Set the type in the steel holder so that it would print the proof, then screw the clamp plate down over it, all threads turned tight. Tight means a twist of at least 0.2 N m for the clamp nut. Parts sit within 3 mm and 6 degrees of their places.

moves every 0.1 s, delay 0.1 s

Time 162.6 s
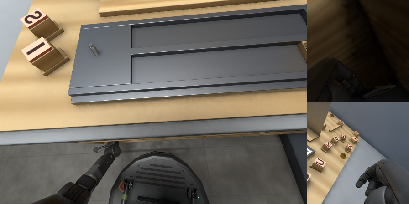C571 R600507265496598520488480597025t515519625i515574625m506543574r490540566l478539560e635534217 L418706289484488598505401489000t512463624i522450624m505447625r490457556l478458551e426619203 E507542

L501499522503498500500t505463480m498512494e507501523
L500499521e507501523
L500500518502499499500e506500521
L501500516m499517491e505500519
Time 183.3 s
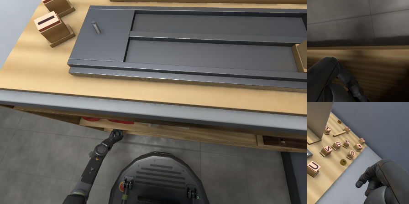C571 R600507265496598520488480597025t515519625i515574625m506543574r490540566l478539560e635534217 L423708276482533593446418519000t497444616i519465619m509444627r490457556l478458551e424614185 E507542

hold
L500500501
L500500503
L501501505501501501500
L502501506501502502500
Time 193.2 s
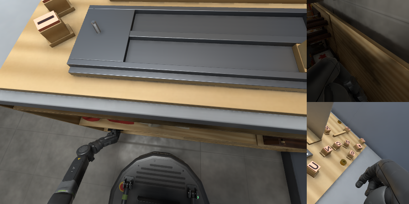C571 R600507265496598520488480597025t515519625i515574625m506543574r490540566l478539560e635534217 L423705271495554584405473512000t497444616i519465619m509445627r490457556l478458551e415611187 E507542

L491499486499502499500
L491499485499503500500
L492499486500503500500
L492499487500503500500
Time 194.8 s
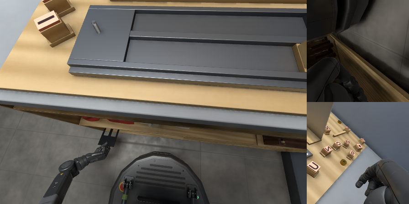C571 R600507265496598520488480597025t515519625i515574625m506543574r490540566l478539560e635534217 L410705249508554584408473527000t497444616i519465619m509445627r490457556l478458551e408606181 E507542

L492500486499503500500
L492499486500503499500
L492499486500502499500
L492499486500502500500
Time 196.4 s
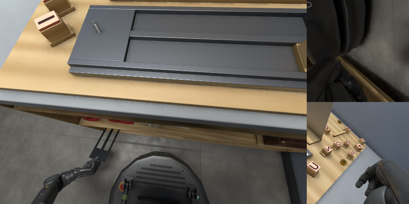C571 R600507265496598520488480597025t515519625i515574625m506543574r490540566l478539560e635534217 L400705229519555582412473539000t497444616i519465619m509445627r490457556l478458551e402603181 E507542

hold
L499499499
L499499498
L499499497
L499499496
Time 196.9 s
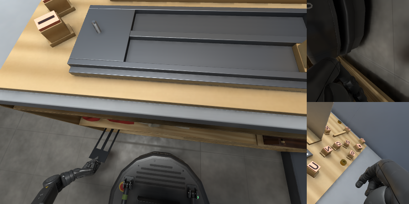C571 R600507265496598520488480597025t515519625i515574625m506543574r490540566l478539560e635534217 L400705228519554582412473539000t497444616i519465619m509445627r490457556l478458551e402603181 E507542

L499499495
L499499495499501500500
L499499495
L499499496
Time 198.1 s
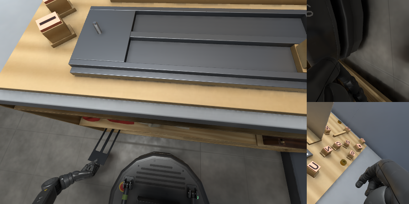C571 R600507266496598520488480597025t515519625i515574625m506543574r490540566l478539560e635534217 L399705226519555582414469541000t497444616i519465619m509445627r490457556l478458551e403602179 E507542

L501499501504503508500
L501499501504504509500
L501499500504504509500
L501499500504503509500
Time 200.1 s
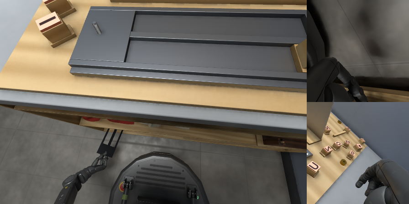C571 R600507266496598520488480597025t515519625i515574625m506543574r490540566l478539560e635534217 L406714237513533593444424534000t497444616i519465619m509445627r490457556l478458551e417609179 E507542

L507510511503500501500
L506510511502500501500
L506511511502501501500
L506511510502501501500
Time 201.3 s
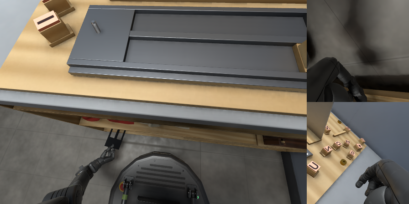C571 R600507265496598520488480597025t515519625i515574625m506543574r490540566l478539560e635534217 L413723247514526596446421529000t497445616i519465619m509445627r490457556l478458551e420617201 E507542

hold
L499500500499500500500
hold
hold
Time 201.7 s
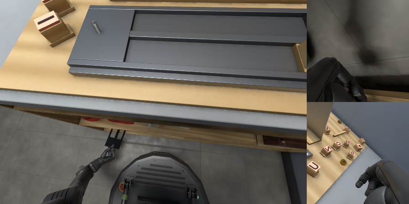C571 R600507265496598520488480597025t515519625i515574625m506543574r490540566l478539560e635534217 L413724248514527595446421530000t497445616i519465619m509445627r490457556l478458551e421617201 E507542

L500500500499500500500
L499499500498500499500
L498498500497501499500
L496496501496501498500
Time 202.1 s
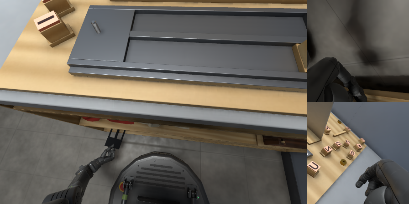C571 R600507265496598520488480597025t515519625i515574625m506543574r490540566l478539560e635534217 L413723248514528595445422531000t497445616i519465619m509445627r490457556l478458551e420617200 E507542

L496495501495501497500
L496494500494500497500
L496494500493500496500
L495494500493500495500
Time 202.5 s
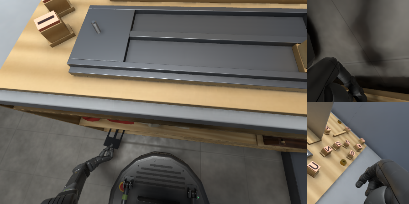C571 R600507265496598520488480597025t515519625i515574625m506543574r490540566l478539560e635534217 L411721248516535592441428537000t497445616i519465619m509446627r490457556l478458551e418615195 E507542

L495494501492500494500
L495495500492500494500
L495496500492500493500
L496497500492499493500
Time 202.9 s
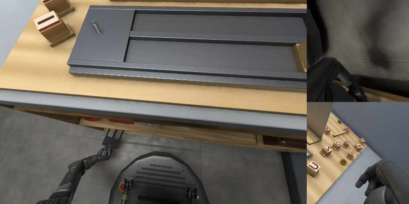C571 R600507265496598520488480597025t515519625i515574625m506543574r490540566l478539560e635534217 L409720248519541589436436543000t497445616i519464619m508446627r490457556l478458551e414614195 E507542

L496497500492499493500
L497498499492499493500
L497499500493498493500
L498499500494498494500
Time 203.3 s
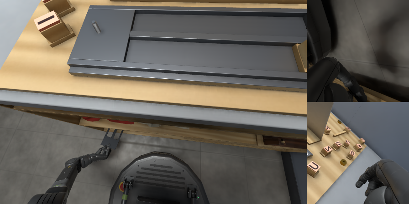C571 R600507265496598520488480597025t515519625i515574625m506543574r490540566l478539560e635534217 L408719248522548585429449548000t496445616i520464620m508446627r490457556l478458551e411613198 E507542

L499500500494499496500
L499500499494499497500
L499500499495499498500
L499500500496500499500
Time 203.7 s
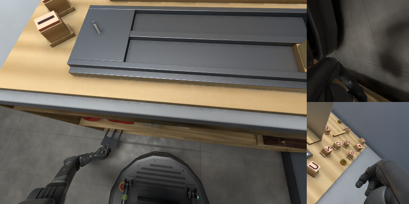C571 R600507265496598520488480597025t515519625i515574625m506543574r490540566l478539560e635534217 L408719247524552582424457549000t496445616i520463620m508446627r490457556l478458551e409613203 E507542

hold
L500500500499500499500t520480490m496521488
Lt518487495i500500499m496517490r500501502l500501501
Lt518503504i502491503m498506495r500501504l501501503
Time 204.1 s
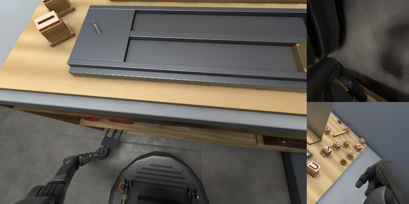C571 R600507265496598520488480597025t515519625i515574625m506543574r490540566l478539560e635534217 L408719248525553581423460550000t496445615i520463620m508446627r490457556l478458551e409613204 E507542

Lt516515508i505481506m499498498r500503507l501502507
L500500500500500501500t514518508i503485504m498498498r500502507l501501504
Lt515517507i501489502r500501505
Lt516511504i500496500m498503497l500500502
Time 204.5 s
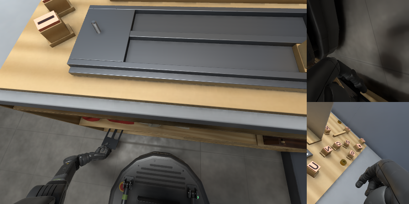C571 R600507265496598520488480597025t515519625i515574625m506543574r490540566l478539560e635534217 L408720248524553581423459550003t503460622i524446625m508440627r490460564l479460557e409613204 E507542

Lt519507502m498504497r500500502
Lt519505501i500497500m498502497
Lt516502500m498502497l500500501
L500500500500501501500t511501499i500496500m498500498
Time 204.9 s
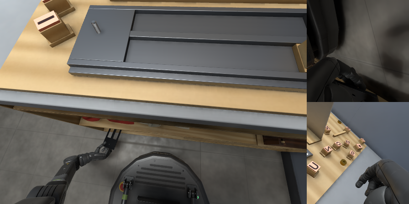C571 R600507265496598520488480597025t515519625i515574625m506543574r490540566l478539560e635534217 L408720248524553581424459550017t519473626i524442625m506439625r490460566l478460558e409613204 E507542

L500500500500502502500t506499499
L500501500500502503500t504500499i500496501m499498499l501501501
L500502500501503504500t502499499
L500503500501503505500t501501499i500495500m499497499
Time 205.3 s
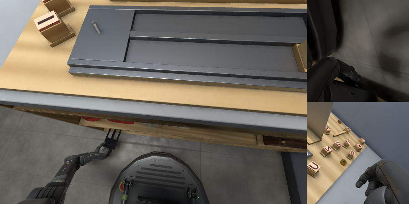C571 R600507265496598520488480597025t515519625i515574625m506543574r490540566l478539560e635534217 L408720248524554581427456551023t523474625i524437626m505436625r490460566l479461559e409613203 E507542

L500503501501504505500t499501499m500498499
L500503501501504506500t498502500i500496500m500497499
L501504501501505506500t497502500i500497500m500497499
L501504500501505506500t497504500i500495500m500496499
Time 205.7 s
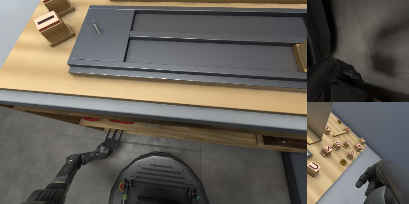C571 R600507265496598520488480597025t515519625i515574625m506543574r490540566l478539560e635534217 L408722248524555580434449555030t519476624i524433626m505430625r490460566l479461560e409613201 E507542

L500504502501505506500t498504500m500497500
L500504501501504507500t499505500i500496500m501496500
L500504501501504507500t500504500i500497500m501496500
L500504501501504506500t499504500i500496500m501495500
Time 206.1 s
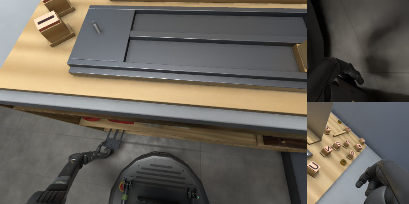C571 R600507265496598520488480597025t515519625i515574625m506543574r490540566l478539560e635534217 L408724248524556580443442558040t516481624i524427625m506425624r490460566l479461560e410613200 E507542

L500504501500504506500t499502500i500496500
L501503501500504505500t499502500i500496500m500496500
L500502500501504505500i500496500m500496501
L499502500501503504500t500503501i500497500
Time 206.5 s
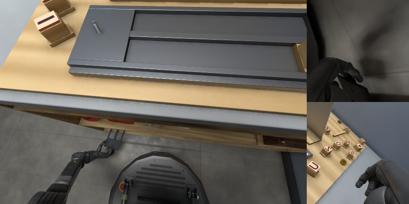C571 R600507265496598520488480597025t515519625i515574625m506543574r490540566l478539560e635534217 L408726249524557578451437561049t515484624i524423625m507419624r490460566l479461560e410613199 E507542

L500502500t500502500i500498500
L501501499500501501500
L500500497m500502500
L498499495
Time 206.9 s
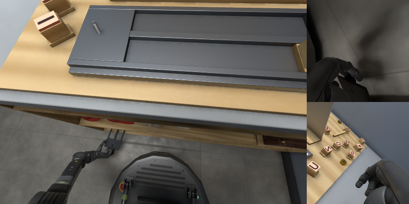C571 R600507265496598520488480597025t515519625i515574625m506543574r490540566l478539560e635534217 L408727249524558578455435561053t515486624i524420625m507417625r490460566l479461560e410613199 E507542

L497498492m500502500
L496498488
L496496485
L495494484
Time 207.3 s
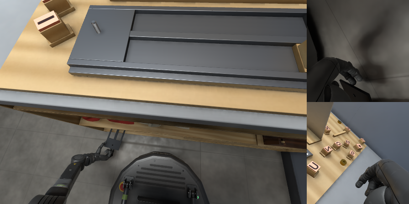C571 R600507265496598520488480597025t515519625i515574625m506543574r490540566l478539560e635534217 L407726244524558578455435561052t515487624i524420625m507419625r490460566l479461560e410612195 E507542

L495491484
L496488486
L497486488
L498484490
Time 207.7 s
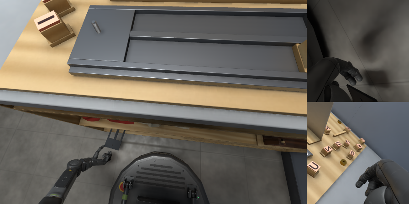C571 R600507265496598520488480597025t515519625i515574625m506543574r490540566l478539560e635534217 L406722239524558578455435562052t515487624i524420625m507419625r490460566l479461560e408609190 E507542

L499485492
L499487495
L499490497
L500492498e500496492
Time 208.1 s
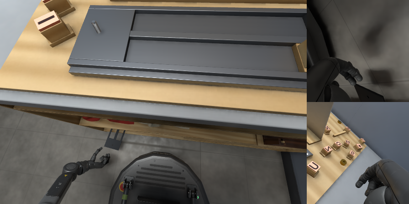C571 R600507265496598520488480597025t515519625i515574625m506543574r490540566l478539560e635534217 L405716236523558578455435562052t515487624i524420625m507419625r490460566l479461560e404604181 E507542

hold
hold
hold
L500499502501499500500t500497500i500503500m500503500
L500498504501497500500t500492500i500509500m500509500
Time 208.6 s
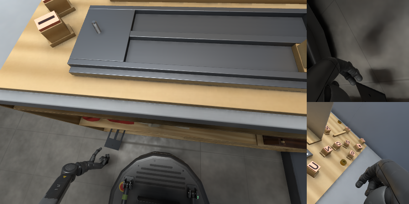C571 R600507265496598520488480597025t515519625i515574625m506543574r490540566l478539560e635534217 L405716235524558578455435561052t515487624i524420625m507419625r490460566l479461560e405604180 E507542

L500496507501495499500t500497500i500502500m500502500
L500496509502493498500t501485498i499507499m500507498r500500498l500499498
L500495512502491498500t500498500i500504500m500504500r500500499l500499500
L499495514502489498500t500498500i500505500
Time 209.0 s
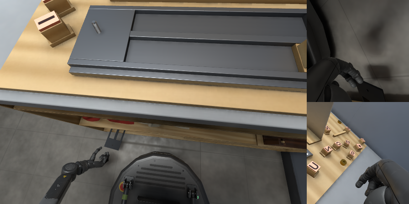C571 R600507265496598520488480597025t515519625i515574625m506543574r490540566l478539560e635534217 L405714238519556581450435557039t515479624i524426625m507425625r490460566l479461559e406604180 E507542

L499494516503487498500t500499500m500501500l500500501
L500494517503485497500t501482496i499508498m499508497r500499498l500500498
L499494518502484496500t500501501i500501500m500501500r500500501l500501500
L498494518502484496500t501493499i500505499m500505499r500500499l500500499
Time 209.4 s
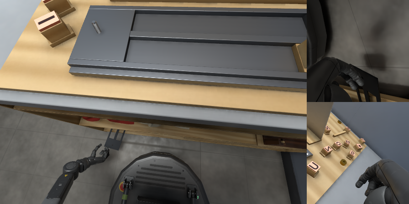C571 R600507265496598520488480597025t515519625i515574625m506543574r490540566l478539560e635534217 L404712245506553585439435545025t515471623i523433625m506431624r490460565l479460559e408605179 E507542

L498494518501483495500t499508502i501496501m500497502r500500502l500500501
L498495516501483495500m500498501r500500501
L497495516500482495500i500496501
L497496515500482495500
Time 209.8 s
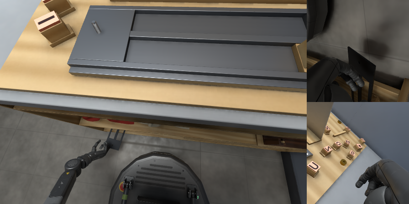C571 R600507265496598520488480597025t515519625i515574625m506543574r490540566l478539560e635534217 L403710252489552585426439528026t515473624i524432625m506432625r490460566l478461559e410606179 E507542

L498496515500482494500t500501500
L498496514500482494500
L498497513499482494500e506504501
L498498511499483494500
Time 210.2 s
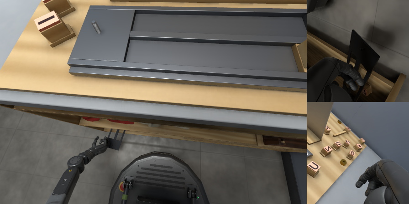C571 R600507265496598520488480597025t515519625i515574625m506543574r490540566l478539560e635534217 L401709259469554578416446505030t515475624i524431626m506431625r490460566l478461559e413607179 E507542

L498498510499482493500
L498498509499482493500
L499499509499482493500
L499500509499482493500
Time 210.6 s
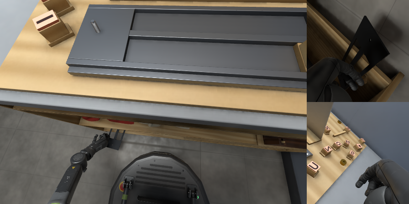C571 R600506265496598520488480597025t515519625i515574625m506543574r490540566l478539560e635534217 L399708262456559568413454483030t515475624i524431626m506431625r490460566l478461559e413608180 E507542

L499500508499482492500
L499500508499482492500
L500500507499482492500
L502500507500482492500
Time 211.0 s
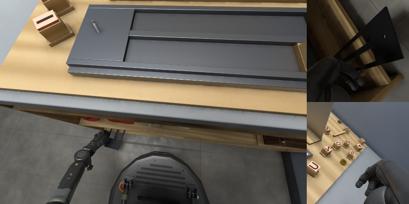C571 R600506265496598520488480597025t515519625i515574625m506543574r490540566l478539560e635534217 L398709265448564556415462464030t515475624i524431626m506431625r490460566l478461559e412608182 E507542

L502499506500484493500e463487522
L501500504499486494500e462486525
L498501502499486494500e476491519
L502502502499484492500
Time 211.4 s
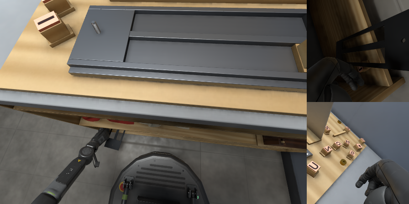C571 R600507265496598520488480597025t515519625i515574625m506543574r490540566l478539560e635534217 L399710267442571541423470443030t515475624i524431626m506431625r490460566l478461559e399604191 E507542

L502501504500483492500
L502501505500482492500
L503501504500482492500
L503501504501482492500
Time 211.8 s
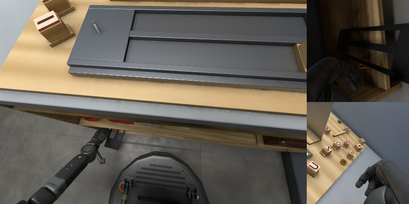C571 R600507265496598520488480597025t515519625i515574625m506543574r490540566l478539560e635534217 L399710268442577528434477428030t515475624i524431626m506431625r490460566l478461559e398605193 E507542

L504501504501482492500
L503501504501482492500
L504501504502482492500
L504502503502482492500
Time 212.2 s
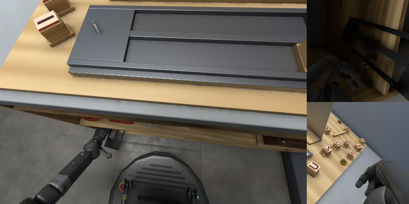C571 R600507265496598520488480597025t515519625i515574625m506543574r490540566l478539560e635534217 L401711269447584513456486411030t515475624i524431626m506431625r490460566l478461559e402608194 E507542

L504502503502482492500
L504502503502482493500
L506502503503482493500
L505501504504482493500
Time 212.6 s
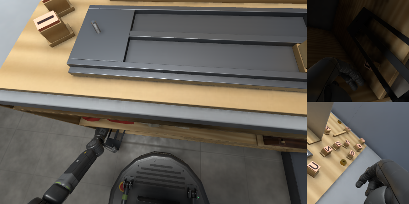C571 R600507265496598520488480597025t515519625i515574625m506543574r490540566l478539560e635534217 L403713270453588504476491403030t515475624i524431626m506431625r490460566l478461559e407610193 E507542

L505501503504482493500
L505502503503483493500
L505502503503484493500
L505501502503485494500e515506501
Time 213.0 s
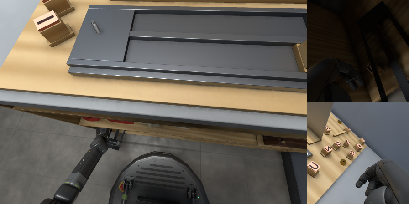C571 R600507265496598520488480597025t515519625i515574625m506543574r490540566l478539560e635534217 L405714271462593498501498400030t515475624i524431626m506431625r490460566l478461559e415613193 E507542

L504501501503487496500e514505501
L503501502503489497500
L503501501503491497500
L502500501502494497500
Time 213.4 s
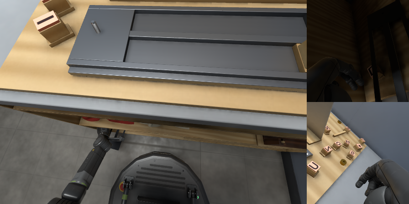C571 R600507265496598520488480597025t515519625i515574625m506543574r490540566l478539560e635534217 L407715272469595495520501402030t515475624i524431626m506431625r490460566l478461559e421615193 E507542

L501500501501496498500
hold
hold
L501499500501499500500t500499500i500502500m500501500
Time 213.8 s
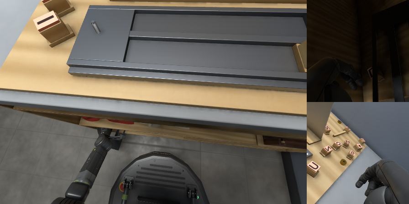C571 R600507265496598520488480597025t515519625i515574625m506543574r490540566l478539560e635534217 L408715272472596495527502404030t515475624i524431626m506431625r490460566l478461559e423616193 E507542

L502500501502497499500t501497500
L503500501502495498500t501492499i500504499m500504499r500500498l501500499
L503501502503494498500t500500501i500500499m500501500r499500500l501500500e503502503
L504501503504493498500t500502500i500499500r500500501e501501504
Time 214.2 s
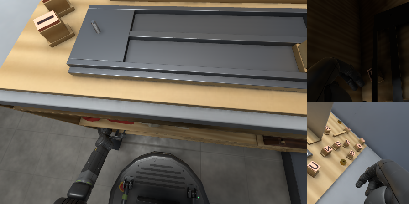C571 R600507265496598520488480597025t515519625i515574625m506543574r490540566l478539560e635534217 L409715273474596496530504405024t515472624i524433625m506432625r490460566l479461559e425617193 E507542

L505502504504491497500r500500501e501502506
L506501505505489497500e504502507
L508502505506488496500t500501500e505503508
L509503505506487496500e506503509
